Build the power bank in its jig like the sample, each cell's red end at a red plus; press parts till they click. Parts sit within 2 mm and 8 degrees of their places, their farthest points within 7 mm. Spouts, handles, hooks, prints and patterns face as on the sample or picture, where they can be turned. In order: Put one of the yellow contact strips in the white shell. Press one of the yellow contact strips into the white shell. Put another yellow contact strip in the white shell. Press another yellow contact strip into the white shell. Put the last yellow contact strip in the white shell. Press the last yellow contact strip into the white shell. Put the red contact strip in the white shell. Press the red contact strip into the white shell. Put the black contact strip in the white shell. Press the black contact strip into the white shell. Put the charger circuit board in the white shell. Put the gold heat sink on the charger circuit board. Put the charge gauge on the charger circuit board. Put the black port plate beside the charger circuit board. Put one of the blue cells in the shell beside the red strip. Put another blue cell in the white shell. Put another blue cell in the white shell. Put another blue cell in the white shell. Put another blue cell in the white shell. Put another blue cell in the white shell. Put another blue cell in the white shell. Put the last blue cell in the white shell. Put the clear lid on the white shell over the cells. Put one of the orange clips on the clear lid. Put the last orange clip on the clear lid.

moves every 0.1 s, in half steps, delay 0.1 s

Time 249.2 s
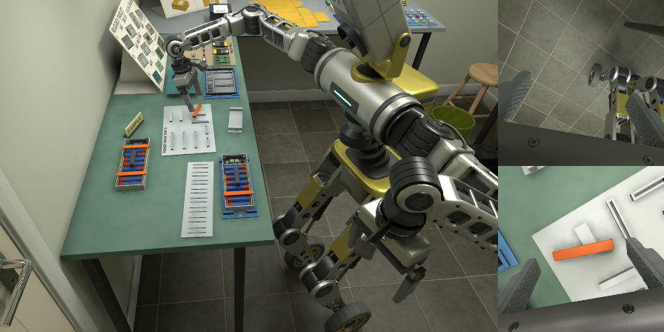C543 R456688538527596495485499401100e507620564 L559644339500600500454500589110e623621334

hold
R502510500498498514500
R502520500499498528500
R502522502498498532500
R500522500496498530500
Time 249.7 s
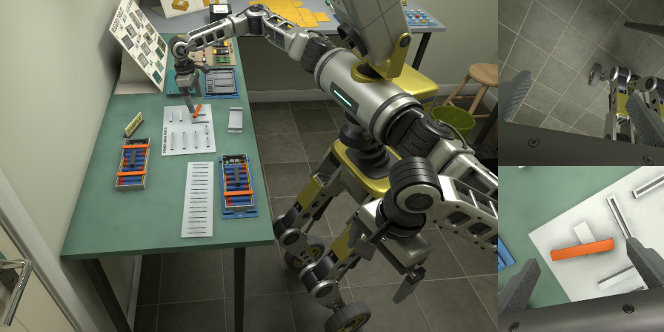C543 R456690538517598496485498401100e512622567 L559644339500600500454500589110e623621334

R500522500498498520500
R500520500499500508500
R500520498500500502500
R500520498
hold
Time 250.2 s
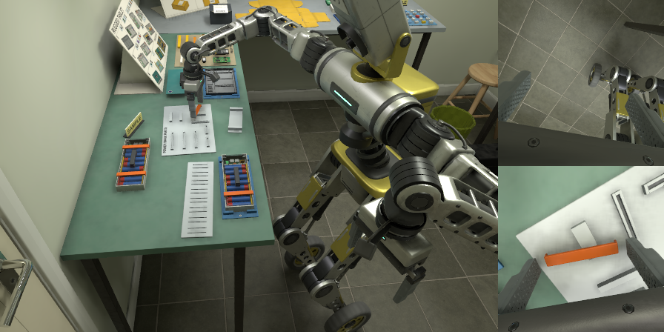C543 R456697538502600494487495401100e518624571 L559644339500600500454500589110e623621334

hold
R500500500
R500500500500500500460
R500500500500500500460
R500500500500500500460
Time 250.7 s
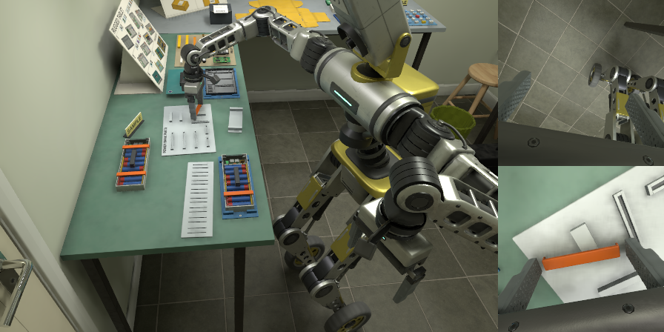C543 R456698538502600494487495401085e518624571 L559644339500600500454500589110e623621334

R500500500500500500490
R500500500500500500490
R502500500500500500490
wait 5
R498490500
R498476500
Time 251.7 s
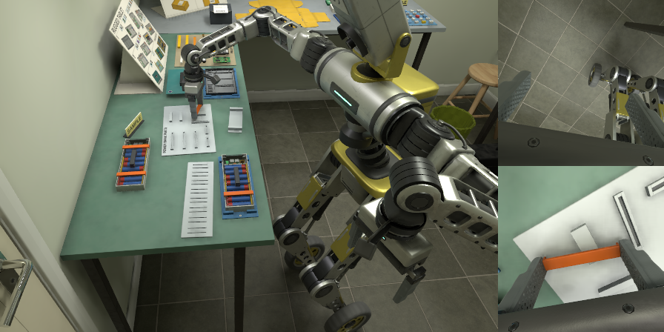C543 R456698538502600494487495401085e518624571 L559644339500600500454500589110e623621334

R502456498500498500500
R505442491500492500500
R521450458498470502500
R539468422493444505500
R550486403493430507500
